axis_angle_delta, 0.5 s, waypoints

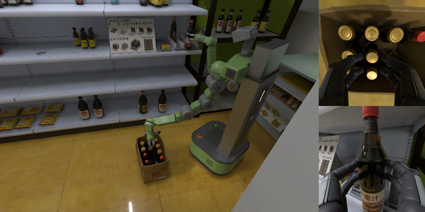R 626 -87 1064, 100 -3 0, -3 -100 0, 57, tips 18 -36 146, 18 38 146, -18 38 146, -18 -36 146. L 331 591 291, 0 0 -100, -92 38 0, 39, tips 19 27 147, 18 -28 146, -18 -27 146, -18 27 146. Base. Camera -497 1189 1489, 61 -51 -60, -62 -78 3

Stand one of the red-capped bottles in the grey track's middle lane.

right position: 8.8 -4.5 -0.5; rotation: 0.07 0.02 1.00 0.6; gripper: 4.3; thumb: 0.0 3.5 -1.3; index: 0.0 -5.1 -2.2; middle: 0.0 -5.2 -2.3; ring: 0.0 4.9 -2.1
left position: -0.1 -0.1 -4.1; rotation: 0.64 -0.57 -0.51 0.2; gripper: 3.9; thumb: 0.0 0.0 0.0; index: 0.0 0.0 0.0; middle: 0.0 0.1 0.0; ring: 0.0 -0.1 0.0
base: 0.0 0.0 0.0
